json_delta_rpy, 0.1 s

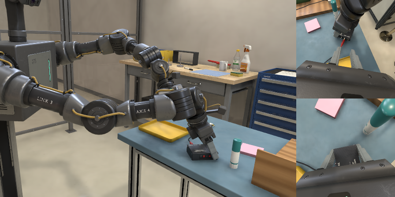R 795 -231 21, 45 6 -89, 12 -99 0, 65. L 691 -125 103, 35 -60 -72, -93 -33 -18, 30. Camera 553 -978 410, 2 96 -27, 100 -1 4

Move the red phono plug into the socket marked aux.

{"right": {"position": {"x": 0.3, "y": -3.5, "z": 0.0}, "rotation": {"roll": 0.0, "pitch": -0.1, "yaw": -3.8}, "grip": 0.50}, "left": {"position": {"x": -5.2, "y": 7.5, "z": 10.7}}}
